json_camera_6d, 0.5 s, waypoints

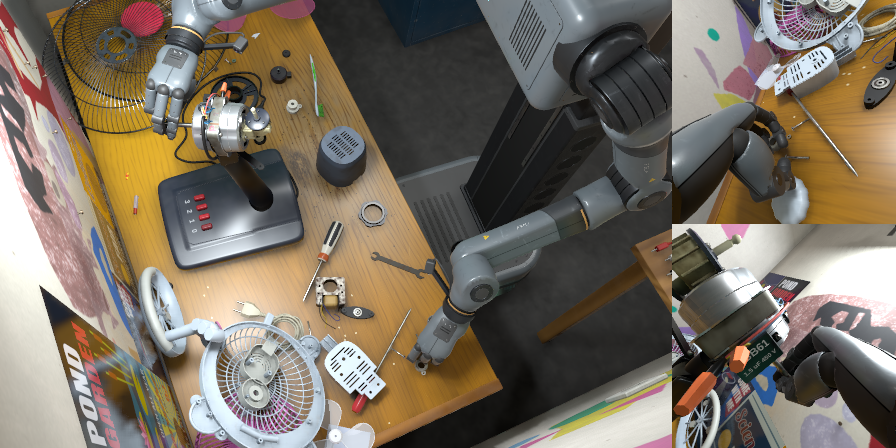R -285 -161 1136, -28 86 43, -9 42 -90, 0, tips 16 43 121, 24 50 124, 6 50 121, -14 43 56. L 185 253 1384, -4 38 92, 52 -78 34, 5, tips 17 -31 107, 25 -61 109, 6 -44 75, -13 -40 67. Base. Camera 1384, 4 -38 -93
{"right": {"position": [-0.285, -0.161, 1.136], "rotation": [0.956, 0.291, 0.039, -0.091, 0.418, -0.904], "gripper": 0.000, "thumb": [0.016, 0.043, 0.121], "index": [0.024, 0.050, 0.124], "middle": [0.006, 0.050, 0.121], "ring": [-0.014, 0.043, 0.056]}, "left": {"position": [0.185, 0.253, 1.384], "rotation": [-0.855, -0.491, 0.169, 0.518, -0.783, 0.344], "gripper": 0.005, "thumb": [0.017, -0.031, 0.107], "index": [0.025, -0.061, 0.109], "middle": [0.006, -0.044, 0.075], "ring": [-0.013, -0.040, 0.067]}, "base": [0.000, 0.000, 0.000]}

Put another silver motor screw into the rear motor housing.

{"right": {"position": [-0.286, -0.163, 1.136], "rotation": [0.956, 0.291, 0.039, -0.090, 0.418, -0.904], "gripper": 0.000, "thumb": [0.022, 0.071, 0.106], "index": [0.023, 0.032, 0.115], "middle": [0.006, 0.041, 0.116], "ring": [-0.013, 0.043, 0.057]}, "left": {"position": [0.185, 0.259, 1.398], "rotation": [-0.859, -0.489, 0.155, 0.510, -0.786, 0.348], "gripper": 0.004, "thumb": [0.017, -0.031, 0.107], "index": [0.025, -0.062, 0.109], "middle": [0.006, -0.044, 0.075], "ring": [-0.013, -0.040, 0.067]}, "base": [0.000, 0.000, 0.000]}
